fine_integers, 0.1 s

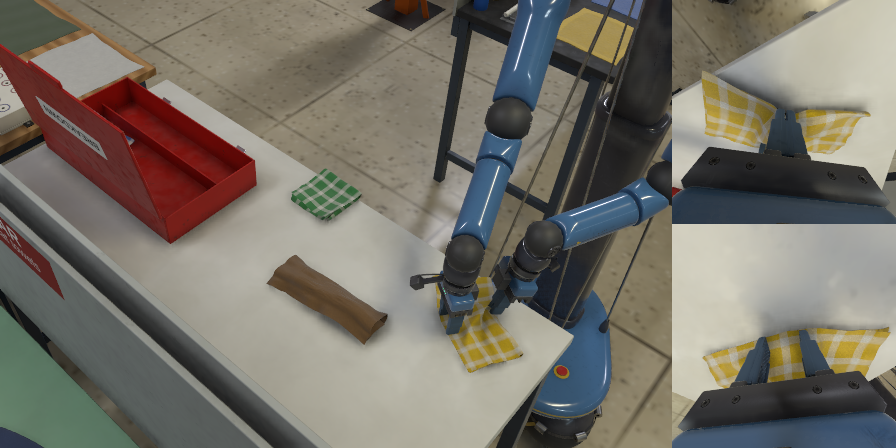R 570 -28 20, 0 0 -100, -59 -81 0, 43. L 479 33 34, 22 -15 -96, 57 82 0, 2. Base. Camera 1457 400 1305, -52 -46 -72, -68 74 3
56970,-2824,1962,29866,-9732,-4,4285,47886,3337,3441,8596,27490,-1170,196,0,0,0

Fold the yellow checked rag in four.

56989,-2824,1627,29881,-9737,15,3985,47875,3338,3438,8602,27490,-1148,0,0,-1,1
